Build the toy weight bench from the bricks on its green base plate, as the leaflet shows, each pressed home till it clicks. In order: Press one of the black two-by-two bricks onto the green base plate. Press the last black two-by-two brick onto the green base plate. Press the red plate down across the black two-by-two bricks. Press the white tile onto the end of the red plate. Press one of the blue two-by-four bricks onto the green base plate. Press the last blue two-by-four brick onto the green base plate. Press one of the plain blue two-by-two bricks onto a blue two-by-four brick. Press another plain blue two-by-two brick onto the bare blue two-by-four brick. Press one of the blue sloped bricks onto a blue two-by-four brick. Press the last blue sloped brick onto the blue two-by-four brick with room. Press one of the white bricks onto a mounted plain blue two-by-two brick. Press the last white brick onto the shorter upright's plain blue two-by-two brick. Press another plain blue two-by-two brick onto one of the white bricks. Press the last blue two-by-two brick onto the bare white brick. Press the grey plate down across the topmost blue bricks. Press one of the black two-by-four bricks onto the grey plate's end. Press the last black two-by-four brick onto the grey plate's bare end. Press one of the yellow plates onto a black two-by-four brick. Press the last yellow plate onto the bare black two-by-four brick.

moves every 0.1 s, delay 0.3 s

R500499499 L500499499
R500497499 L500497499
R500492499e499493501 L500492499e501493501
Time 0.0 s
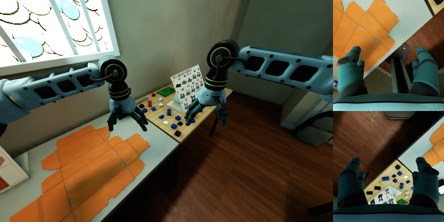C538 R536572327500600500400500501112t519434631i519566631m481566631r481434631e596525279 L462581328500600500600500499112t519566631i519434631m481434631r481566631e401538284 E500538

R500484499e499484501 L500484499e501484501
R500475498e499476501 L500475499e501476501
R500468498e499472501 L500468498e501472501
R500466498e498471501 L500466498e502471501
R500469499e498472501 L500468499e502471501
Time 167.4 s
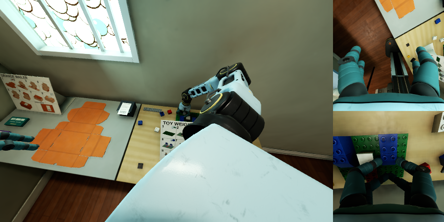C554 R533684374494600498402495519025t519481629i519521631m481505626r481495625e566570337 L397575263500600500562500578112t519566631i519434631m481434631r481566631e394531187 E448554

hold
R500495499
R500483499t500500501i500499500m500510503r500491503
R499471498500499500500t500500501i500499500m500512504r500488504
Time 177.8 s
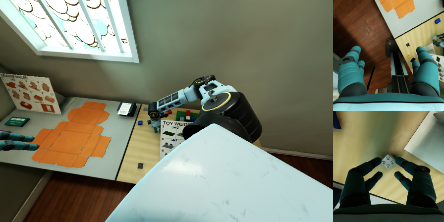C554 R482683344500600500541500409028t519478631i519522631m481522631r481478631e545584339 L397575263500600500562500578112t519566631i519434631m481434631r481566631e394531187 E448554

R501518500t500505500i500495500m500495500r500505500
R501512499
R501506499t500505500i500495500m500495500r500505500
Rt500505500i500495500m500495500r500505500
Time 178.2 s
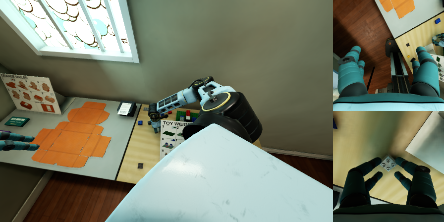C554 R482687344500600500541500409028t519478631i519522631m481522631r481478631e543586338 L397575263500600500562500578112t519566631i519434631m481434631r481566631e394531187 E448554

Rt500505500i500495500m500495500r500505500
R500500499t500505500i500495500m500495500r500505500
Rt500505500i500495500m500495500r500505500
Rt500504499i500494498m500494498r500506498
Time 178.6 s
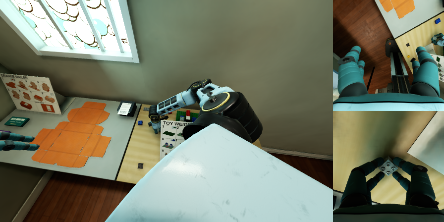C554 R482691344500600500541500409017t519484631i519517631m481516631r481484631e542587337 L397575263500600500562500578112t519566631i519434631m481434631r481566631e394531187 E448554

Rt500511495i500482492m500482492r500517492
Rt500517491i500473485m500474485r500526485
hold
R501499499m500476486
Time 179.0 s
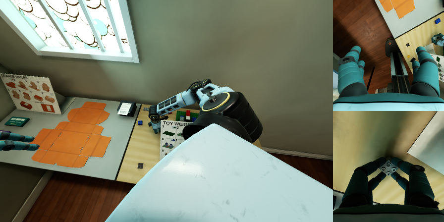C554 R482691344500600500541500409009t519488631i519513631m481513631r481488631e542587337 L397575263500600500562500578112t519566631i519434631m481434631r481566631e394531187 E448554

Ri500475485r500525486
R501490499t499515492i500474485m500475485r500526485
R501475499t499516492i500473484m500474485
R503462502m500474484r500527484
R508459507500499500500t499517491i500471482m500472483r500528483
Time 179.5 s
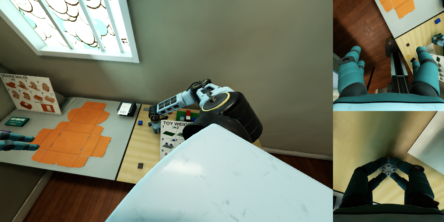C554 R482691344500600500541500409005t520490630i519511630m481510630r481489630e542587337 L397575263500600500562500578112t519566631i519434631m481434631r481566631e394531187 E448554

R519463513500498500500t499519490i500469481m500470481r500530481
R533468520500496500500
R547474522500495500500i500470480
R558479520499494500500
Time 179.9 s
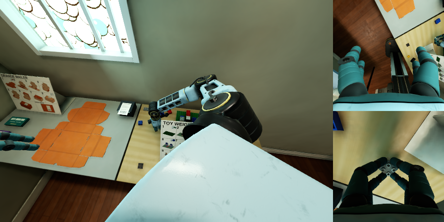C554 R483681345500600500541500409005t520490630i519511630m481510630r481489630e547582339 L397575263500600500562500578112t519566631i519434631m481434631r481566631e394531187 E448554

R564484514499494500500
R566488510499494499500
R567493507500495499500
R567497506500495499500
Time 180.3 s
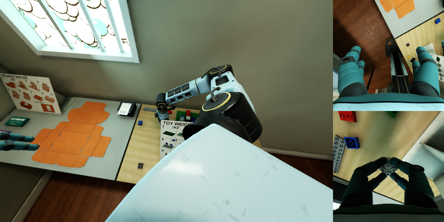C554 R497671351500600501546501411004t520490630i519511630m481510630r481489630e558571340 L397575263500600500562500578112t519566631i519434631m481434631r481566631e394531187 E448554

R567501505500495500500
R566503504500494500500
R566506504500494499500
R566509504500495499500
